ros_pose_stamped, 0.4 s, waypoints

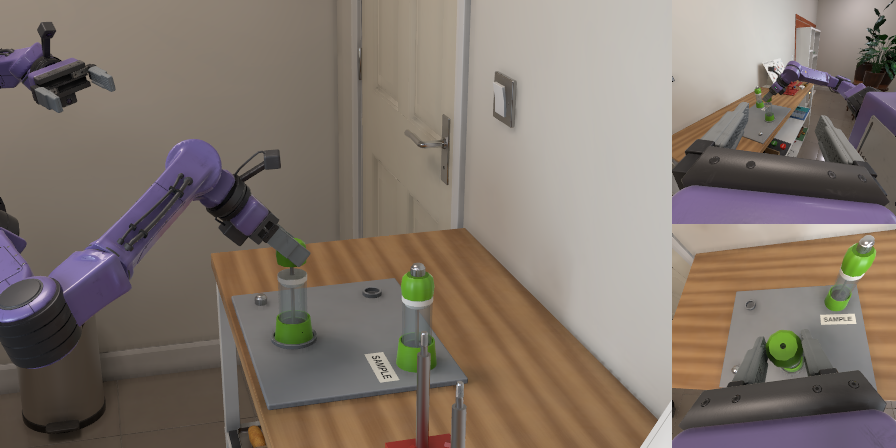R 502 -407 1045, 70 -10 -71, -14 -99 0, 47. L 338 58 1221, 13 -99 -7, -97 -12 -21, 94. Camera -171 -1675 1630, 48 80 -35, 86 -51 -1
right_pose: {position: {x: 0.5017, y: -0.4070, z: 1.0453}, orientation: {x: 0.921, y: -0.067, z: 0.382, w: 0.028}}
right_gripper: {position: 0.0473}
left_pose: {position: {x: 0.3375, y: 0.0583, z: 1.2209}, orientation: {x: 0.497, y: -0.537, z: 0.557, w: 0.393}}
left_gripper: {position: 0.0940}

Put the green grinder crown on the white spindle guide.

right_pose: {position: {x: 0.5016, y: -0.4070, z: 1.0233}, orientation: {x: 0.921, y: -0.067, z: 0.382, w: 0.028}}
right_gripper: {position: 0.0373}
left_pose: {position: {x: 0.3375, y: 0.0582, z: 1.2209}, orientation: {x: 0.497, y: -0.537, z: 0.558, w: 0.392}}
